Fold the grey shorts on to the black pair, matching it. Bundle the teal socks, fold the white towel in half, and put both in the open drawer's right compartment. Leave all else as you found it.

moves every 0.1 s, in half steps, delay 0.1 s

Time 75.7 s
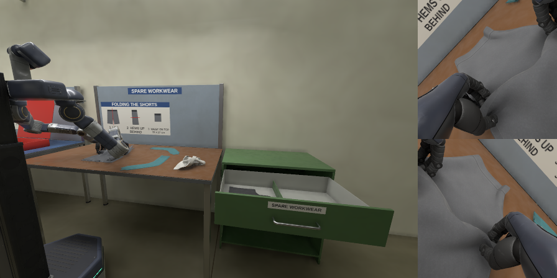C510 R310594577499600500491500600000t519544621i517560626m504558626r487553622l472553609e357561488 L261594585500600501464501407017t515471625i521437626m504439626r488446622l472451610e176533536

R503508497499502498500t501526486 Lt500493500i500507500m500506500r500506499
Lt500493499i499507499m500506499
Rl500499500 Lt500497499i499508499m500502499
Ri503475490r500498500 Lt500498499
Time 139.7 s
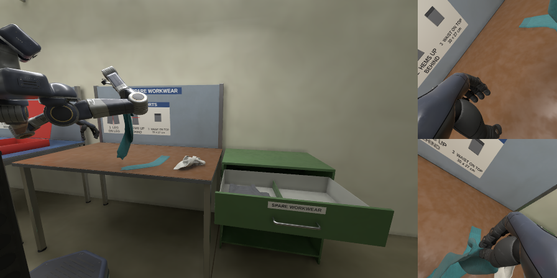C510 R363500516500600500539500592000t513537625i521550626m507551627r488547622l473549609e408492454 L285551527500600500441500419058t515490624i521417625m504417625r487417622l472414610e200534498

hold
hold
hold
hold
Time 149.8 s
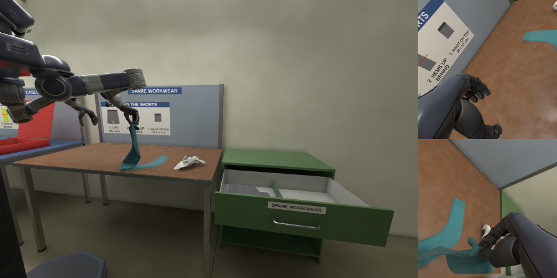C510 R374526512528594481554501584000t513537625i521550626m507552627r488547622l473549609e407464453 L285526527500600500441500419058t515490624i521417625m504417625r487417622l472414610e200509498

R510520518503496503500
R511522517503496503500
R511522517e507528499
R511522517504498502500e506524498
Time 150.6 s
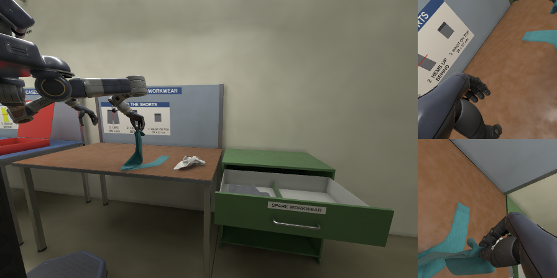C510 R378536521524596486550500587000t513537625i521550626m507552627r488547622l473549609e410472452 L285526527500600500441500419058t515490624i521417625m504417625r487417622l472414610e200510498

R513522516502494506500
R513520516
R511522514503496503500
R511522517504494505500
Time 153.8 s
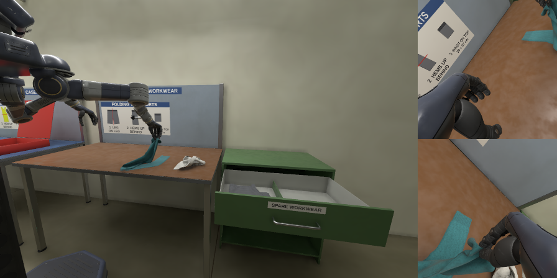C510 R403551535516599495529500596000t514537625i521550626m507551627r488547622l473549609e416481440 L285526527500600500441500419058t515490624i521417625m504417625r487417622l472414610e200509498

R523502494500492500500
R525502493500492500500
R525502493500492500500
R525504493500492500500
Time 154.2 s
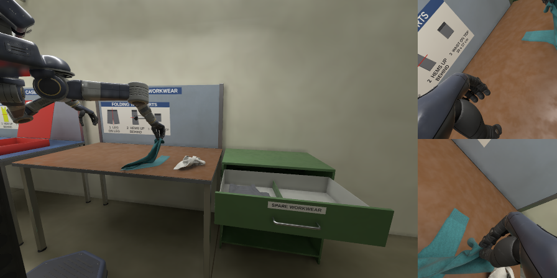C510 R408551534517598496523500597000t514537625i521550626m507551627r488547622l473549609e417481436 L285526527500600500441500419058t515490624i521417625m504417625r487417622l472414610e200509498

R525504495501494502500
R520504496500494500500
R512502496500496500500
R505500496
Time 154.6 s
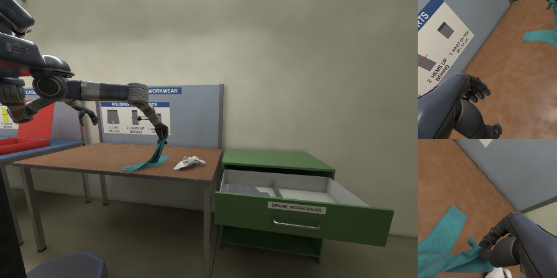C510 R413553533517599497518500598000t514537625i521550626m507551627r488547622l473549609e418482434 L285526527500600500441500419058t515490624i521417625m504417625r487417622l472414610e200509498

hold
hold
hold
hold
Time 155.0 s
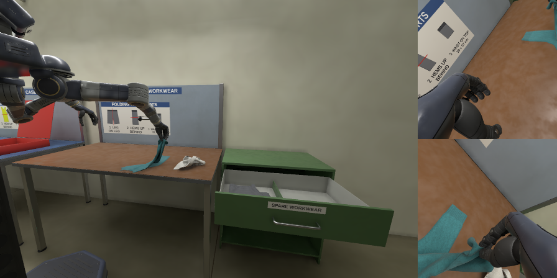C510 R414553533516599497518500598000t514537625i521550626m507551627r488547622l473549609e418483434 L285526527500600500441500419058t515490624i521417625m504417625r487417622l472414610e200509498

hold
R497498500
hold
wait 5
Re499530496
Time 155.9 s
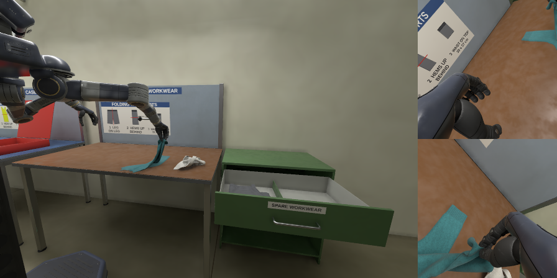C510 R413553533516599497518500598000t514537625i521550626m507551627r488547622l473549609e418483434 L285526527500600500441500419058t515490624i521417625m504417625r487417622l472414610e200509498

Re497560490
Re491576489
Re487574493
Re482572497
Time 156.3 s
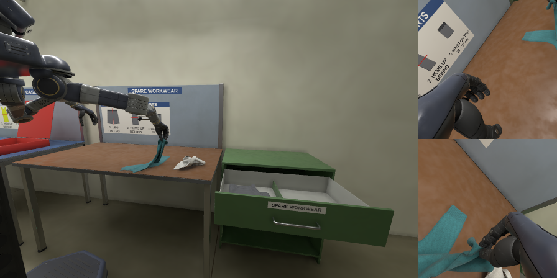C510 R413553533516599497518500598000t514537625i521550626m507551627r488547622l473549609e416497431 L285526527500600500441500419058t515490624i521417625m504417625r487417622l472414610e200509498

Re476572502
Re471568503
Re468564505
Re465562511
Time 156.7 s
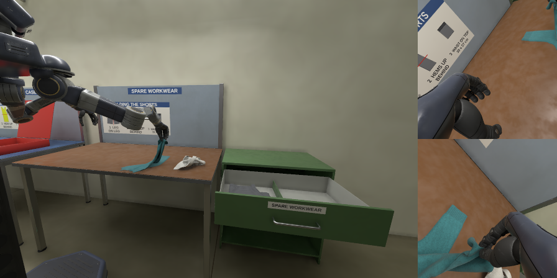C510 R413553533516599497518500598000t514537625i521550626m507551627r488547622l473549609e410513431 L285526527500600500441500419058t515490624i521417625m504417625r487417622l472414610e200509498

Re462558513
Re459552516
Re457548517
Re455544518
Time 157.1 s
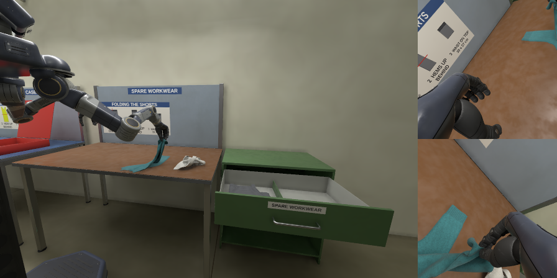C510 R413553533516599497518500598000t514537625i521550626m507551627r488547622l473549609e404522433 L285526527500600500441500419058t515490624i521417625m504417625r487417622l472414610e200509498

Re455538521
Re454534522
Re454530522
Re455526524
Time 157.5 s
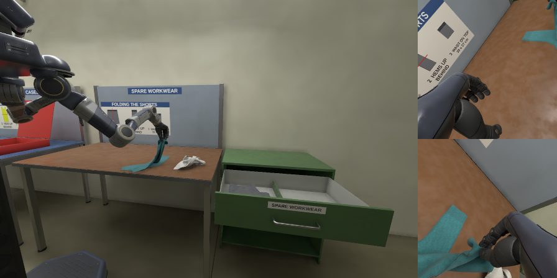C510 R413553533516599497518500598000t514537625i521550626m507551627r488547622l473549609e391533438 L285526527500600500441500419058t515490624i521417625m504417625r487417622l472414610e200509498

Re455522524
Re456518525
Re456516525
Re456512525
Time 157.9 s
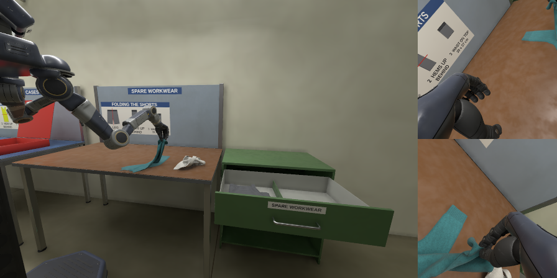C510 R413553533516599497518500598000t514537625i521550626m507551627r488547622l473549609e381537444 L285526527500600500441500419058t515490624i521417625m504417625r487417622l472414610e200509498

Re456508525
Re457506527
Re459504526
Re459500526
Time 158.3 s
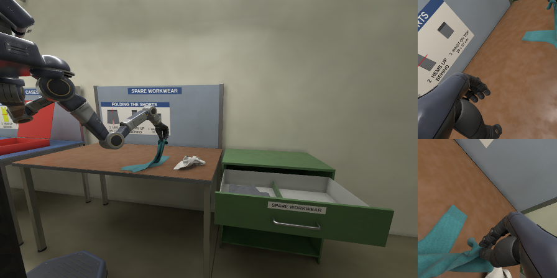C510 R413553533516599497518500598000t514537625i521550626m507551627r488547622l473549609e372539449 L285526527500600500441500419058t515490624i521417625m504417625r487417622l472414610e200509498

Re459498528
Re459496528
Re462494526
R495490494500502497500
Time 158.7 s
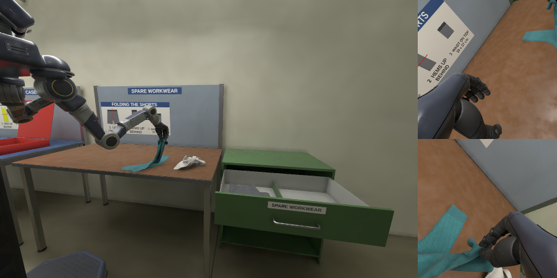C510 R413553533516599497518500598000t514537625i521550626m507551627r488547622l473549609e365539453 L285526527500600500441500419058t515490624i521417625m504417625r487417622l472414610e200509498

R491482489499508496500
R487474484497512497500
R482468481496514495500
R481464480498516494500
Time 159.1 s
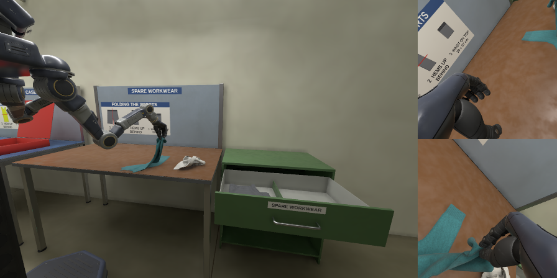C510 R410548530519598494526501597000t514537625i521550626m507551627r488547622l473549609e360539455 L285526527500600500441500419058t515490624i521417625m504417625r487417622l472414610e200509498

R479464481498516494500e482498507
R479466481498516494500
R479466481498516494500
R478466479497516493500
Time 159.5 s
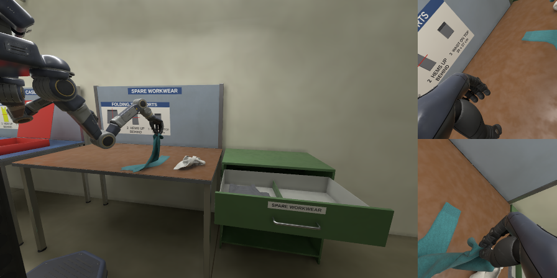C510 R406541527522597491536501593000t513537625i521550626m507551627r488547622l473549609e357539456 L285526527500600500441500419058t515490624i521417625m504417625r487417622l472414610e200509498

R476466481498516494500
R478466482496516495500
R479466481496516495500
R478468479498516494500
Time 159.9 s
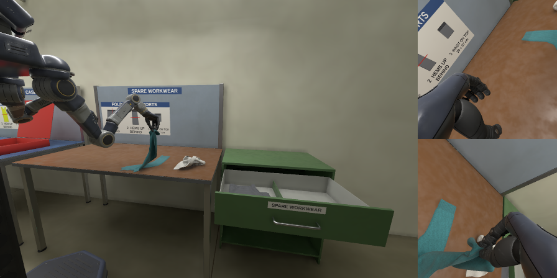C510 R401533522526595485549501587000t513537625i521550626m507551627r488547622l473549609e355538458 L285526527500600500441500419058t515490624i521417625m504417625r487417622l472414610e200509498

R476468481498516494500
R476468481496516495500
R476468481495516494500
R478468482495518494500
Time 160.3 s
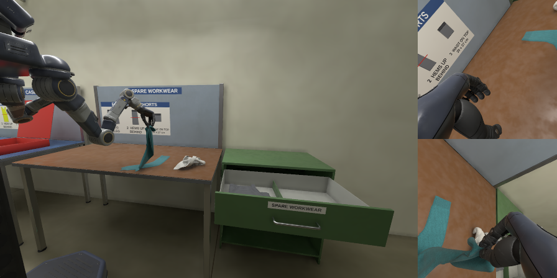C510 R396526518528594479559500580000t513537625i521550626m507552627r488547622l473549609e353536460 L285526527500600500441500419058t515490624i521417625m504417625r487417622l472414610e200509498

R478466482496518495500e481482524
R478466482495518497500e472478526
R476464481493518495500e467476527
R476464481495518494500e465476523
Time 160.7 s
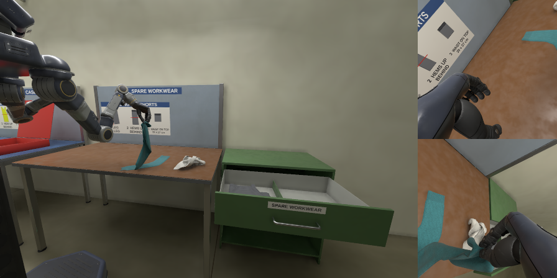C510 R391518514528592472570500571000t513537625i521550626m507552627r488547622l473549609e347531465 L285526527500600500441500419058t515490624i521417625m504417625r487417622l472414610e200509498

R476468481495520497500e465476521
R475470482495520497500e462476520
R475472482495518494500e454476517
R472474481493518495500e446476513
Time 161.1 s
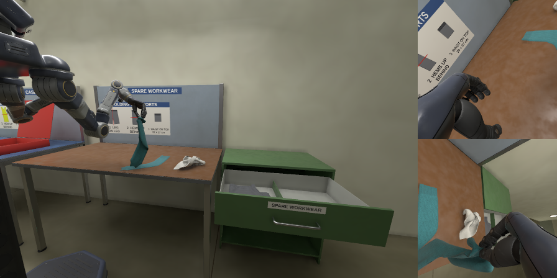C510 R385511510527590465580500560000t513537625i521550626m507552627r488547622l473549609e338527470 L285526527500600500441500419058t515490624i521417625m504417625r487417622l472414610e200509498

R470478483493518495500e445474509
R469484484495518497500e444476504
R466486484497520497500e444474501
R465488485496520498500e445474499
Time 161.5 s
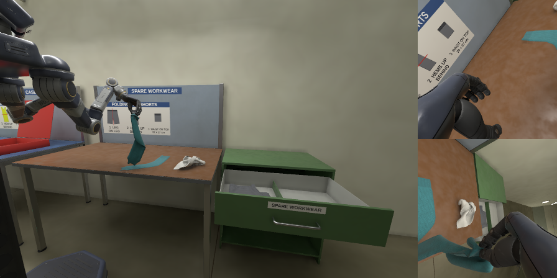C510 R378508507524588459587500550000t513537625i521550626m507552627r488547622l473549609e329522471 L285526527500600500441500419058t515490624i521417625m504417625r487417622l472414610e200509498

R465490485496518498500e445472496
R470494488497514497500e455478495
R478496492499510498500e469482497
R489498493e486490499
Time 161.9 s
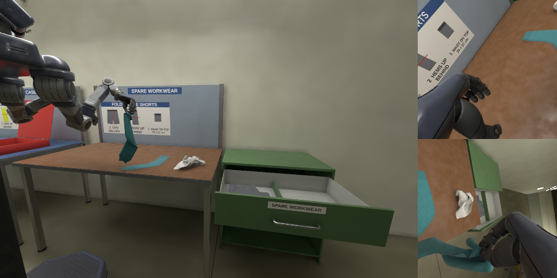C510 R370506505520586454592499538000t513537625i521550626m507552627r488547622l473549609e316516469 L285526527500600500441500419058t515490624i521417625m504417625r487417622l472414610e200509498

R498500494498502501500e497496500
R502500496
hold
hold
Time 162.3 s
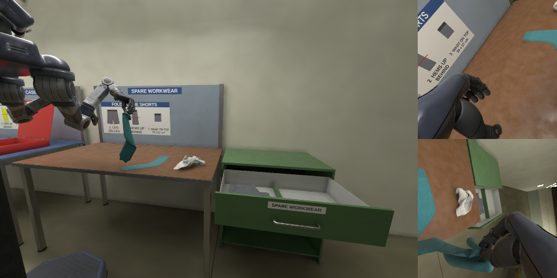C510 R370506504519586453593500537000t513537625i521550626m507552627r488547622l473549609e315516469 L285526527500600500441500419058t515490624i521417625m504417625r487417622l472414610e200509498

hold
hold
R505498496
hold
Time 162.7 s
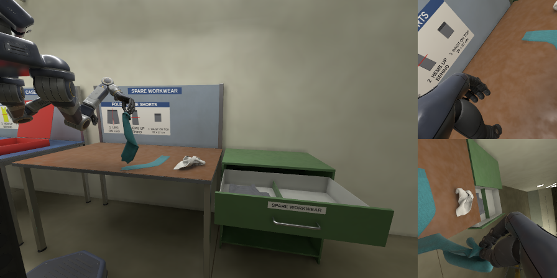C510 R370506504519586453593500537000t513537625i521550626m507552627r488547622l473549609e315516469 L285526527500600500441500419058t515490624i521417625m504417625r487417622l472414610e200509498

R505500496
hold
hold
hold
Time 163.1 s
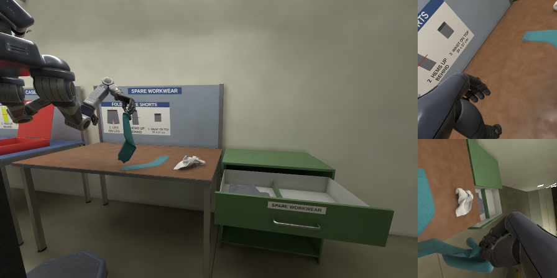C510 R370506504519586453593500537000t513537625i521550626m507552627r488547622l473549609e315516469 L285526527500600500441500419058t515490624i521417625m504417625r487417622l472414610e200509498

hold
hold
hold
hold
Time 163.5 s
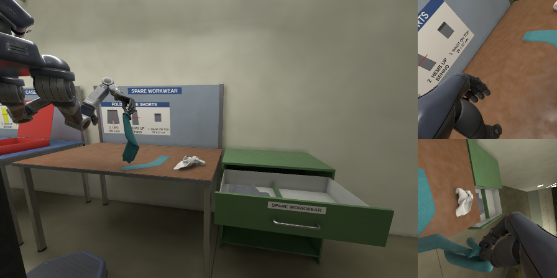C510 R370506504519586453593500537000t513537625i521550626m507552627r488547622l473549609e315516469 L285526527500600500441500419058t515490624i521417625m504417625r487417622l472414610e200509498

hold
hold
hold
hold
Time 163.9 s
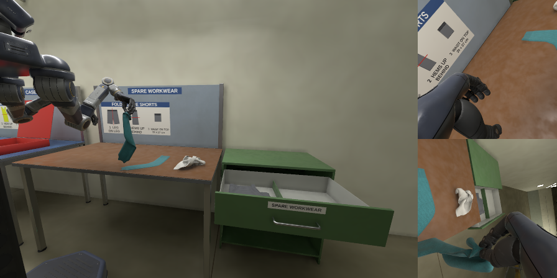C510 R370506504519586453593500537000t513537625i521550626m507552627r488547622l473549609e315516469 L285526527500600500441500419058t515490624i521417625m504417625r487417622l472414610e200509498

hold
hold
hold
hold
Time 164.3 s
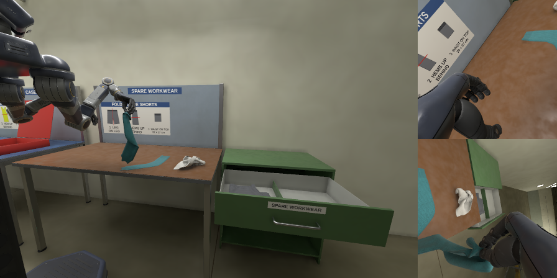C510 R370506504519586453593500537000t513537625i521550626m507552627r488547622l473549609e315516469 L285526527500600500441500419058t515490624i521417625m504417625r487417622l472414610e200509498

hold
hold
hold
hold
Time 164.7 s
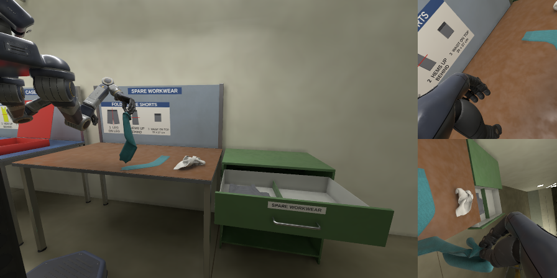C510 R370506504519586453593500537000t513537625i521550626m507552627r488547622l473549609e315516469 L285526527500600500441500419058t515490624i521417625m504417625r487417622l472414610e200509498

hold
R501500492503504500500
R499502486503508500500e490496498
R498504481500514500500e483492495
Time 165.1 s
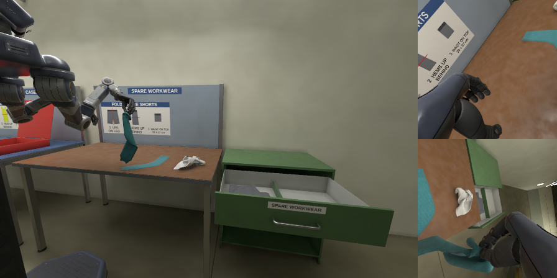C510 R370506504518587453594500535000t513537625i521550626m507552627r488547622l473549609e315516469 L285526527500600500441500419058t515490624i521417625m504417625r487417622l472414610e200509498

R499506480500516500500e483492495
R499510483500516500500e485492497
R501512486500518500500e487492497
R501512489500518500500e492492499
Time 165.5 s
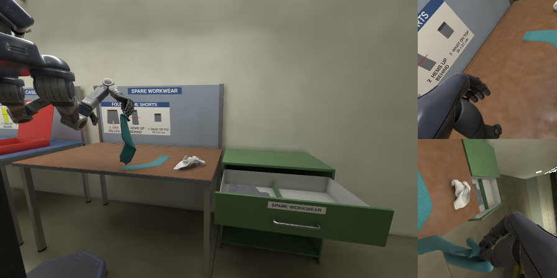C510 R369508500511587451598500522000t513537625i521550625m507552627r488547622l473549609e311514468 L285526527500600500441500419058t515490624i521417625m504417625r487417622l472414610e200509498

R501514492500516500500e492492499
R502518496500510500500e490494498
R504520499500506500500e492498496
R505524503e489496496
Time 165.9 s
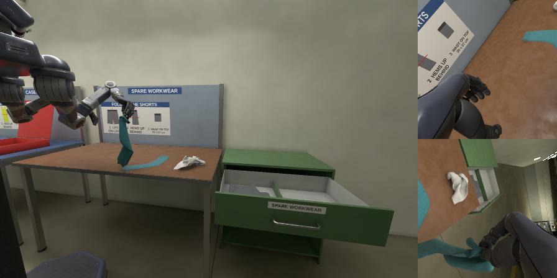C510 R369512499507587451599500513000t513537625i521550625m507552627r488547622l473549609e309513467 L285526527500600500441500419058t515490624i521417625m504417625r487417622l472414610e200509498

R509528508e485492494
R510528510e483488495
R510526510503500500500e485488497
R509524511503498500500e485486497
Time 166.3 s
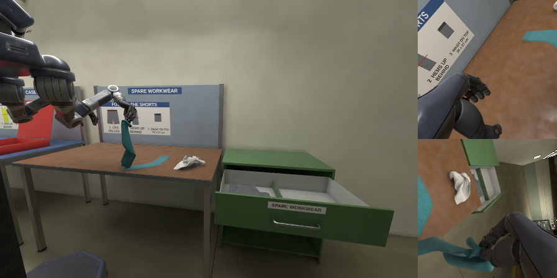C510 R371519502507587451599500513000t513537625i521550625m507552627r488547622l473549609e305511466 L285526527500600500441500419058t515490624i521417625m504417625r487417622l472414610e200509498

R510522510503496500500e486484499
R512522511503496500500e490486500
R511520514503496500500e500494503
R513520516503496500500e505500503
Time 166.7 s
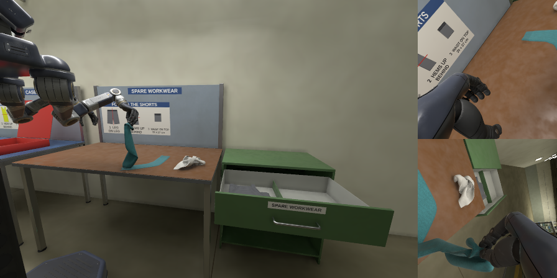C510 R373523505508588452599500515000t513537625i521550625m507552627r488547622l473549609e303509466 L285526527500600500441500419058t515490624i521417625m504417625r487417622l472414610e200509498

R513520516503496500500
R513520516503498500500
R513518516504498499500
R513518516504496502500
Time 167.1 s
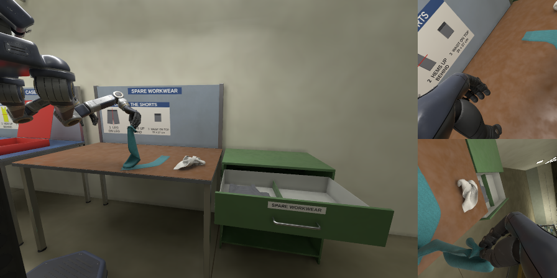C510 R376528510509589454598499518000t513537625i521550625m507552627r488547622l473549609e305510467 L285526527500600500441500419058t515490624i521417625m504417625r487417622l472414610e200509498

R513520516504496502500
R513520516506494501500
R511520514506490501500
R511518514504490502500
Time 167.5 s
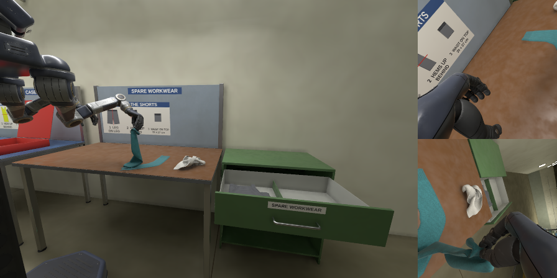C510 R378532514510590457598500522000t513537625i521550625m507552627r488547622l473549609e307511467 L285526527500600500441500419058t515490624i521417625m504417625r487417622l472414610e200509498

R511518514505490503500
R511520514507488502500
R511520514506488501500
R510518515506490501500
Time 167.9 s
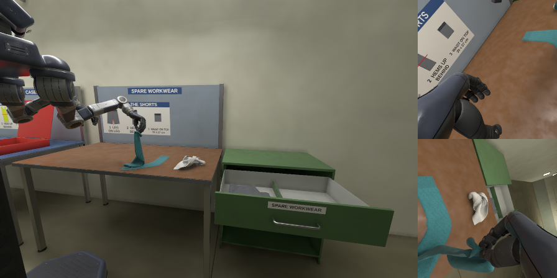C510 R381537518512592462595500531000t513537625i521550625m507552627r488547622l473549609e308513467 L285526527500600500441500419058t515490624i521417625m504417625r487417622l472414610e200509498

R510518515507490502500
R511520514507488502500
R511520514507488502500
R511518514505488503500
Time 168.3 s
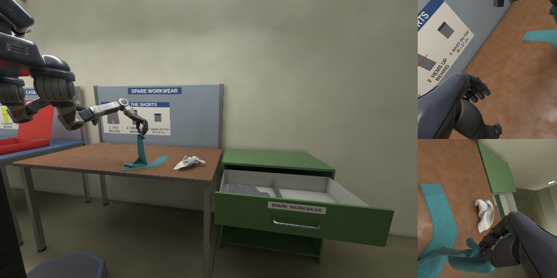C510 R383542522514594467592500539000t513537625i521550626m507552627r488547622l473549609e309515466 L285526527500600500441500419058t515490624i521417625m504417625r487417622l472414610e200509498

R511518514504490502500
R511520514506490501500
R511520514507490502500
R509514511504492502500
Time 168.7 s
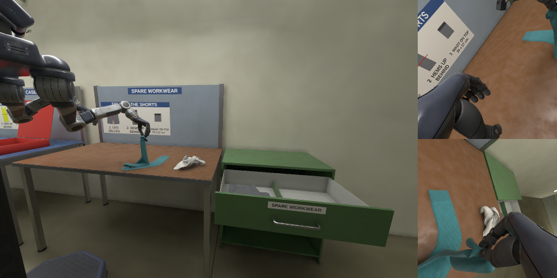C510 R385546526515595471589500546000t513537625i521550626m507552627r488547622l473549609e310517466 L285526527500600500441500419058t515490624i521417625m504417625r487417622l472414610e200509498

R506508508503494500500
R504504502503496500500
hold
hold
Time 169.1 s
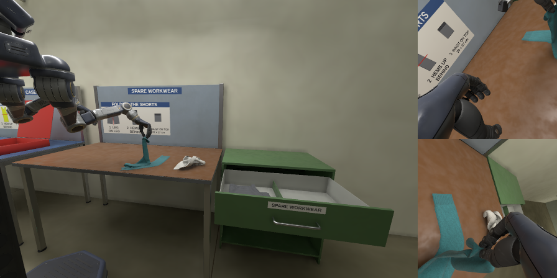C510 R386548528515595474587500549000t513537625i521550626m507552627r488547622l473549609e311518466 L285526527500600500441500419058t515490624i521417625m504417625r487417622l472414610e200509498

hold
R500498497
hold
hold
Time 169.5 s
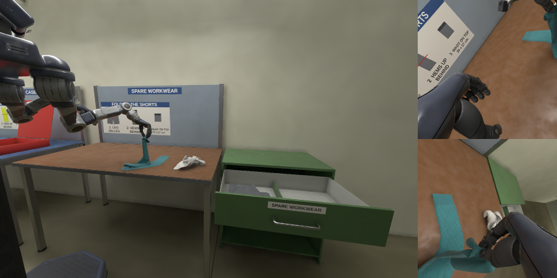C510 R386548528515595474587499549000t513537625i521550626m507552627r488547622l473549609e311518466 L285526527500600500441500419058t515490624i521417625m504417625r487417622l472414610e200509498

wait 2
R504504502501496502500
R509510505503490503500
R512516508503484503500
R514518511505480503500
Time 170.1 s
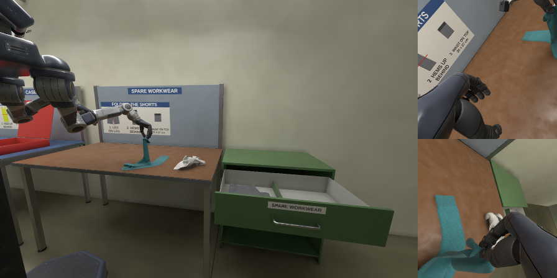C510 R387550529516596476583500555000t513537625i521550626m507552627r488547622l473549609e312518466 L285526527500600500441500419058t515490624i521417625m504417625r487417622l472414610e200509498

R516520513507478505500
R516522513507478505500
R516520513507478505500
R516520513505480506500
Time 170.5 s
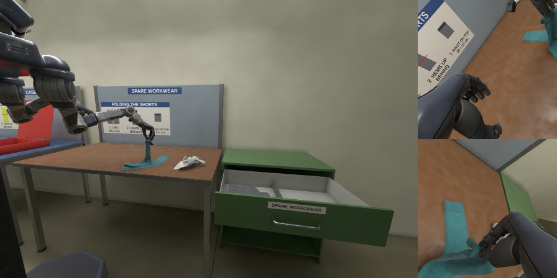C510 R390554533516597482574500567000t513537625i521550626m507552627r488547622l473549609e314520466 L285526527500600500441500419058t515490624i521417625m504417625r487417622l472414610e200509498

R514520514504480505500
R511522514505478503500
R513522513507480505500
R514522511505482506500
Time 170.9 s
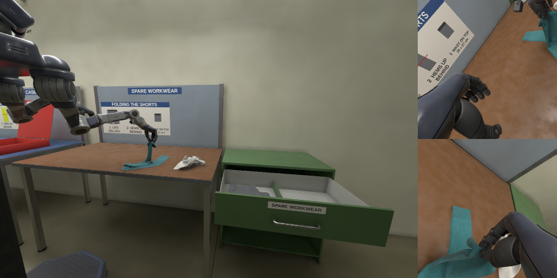C510 R393560537514598489561500579000t513537625i521550626m507552627r488547622l473549609e318522467 L285526527500600500441500419058t515490624i521417625m504417625r487417622l472414610e200509498

R514520514504482505500
R513520516504484505500
R513522513504484505500
R513522513504484505500e521494514
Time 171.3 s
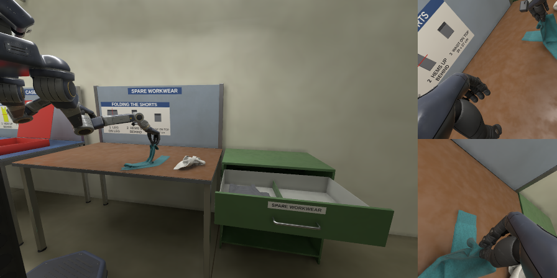C510 R396565541512599492550501586000t513537625i521550626m507552627r488547622l473549609e323522469 L285526527500600500441500419058t515490624i521417625m504417625r487417622l472414610e200509498

R513522516502486506500e525492515
R513520516502486506500
R513520516504484505500
R511522514504484505500
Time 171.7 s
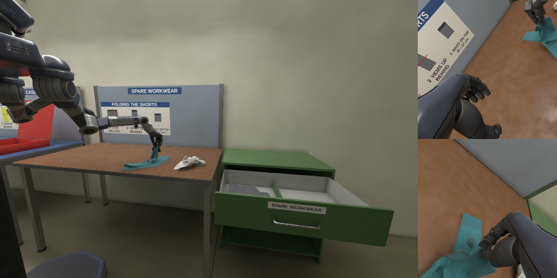C510 R398569544509599495541501591000t513537625i521550626m507552627r488547622l473549609e327521471 L285526527500600500441500419058t515490624i521417625m504417625r487417622l472414610e200509498

R511522514504484505500
R511522514504484505500
R510522515504486505500
R510522515503490503500
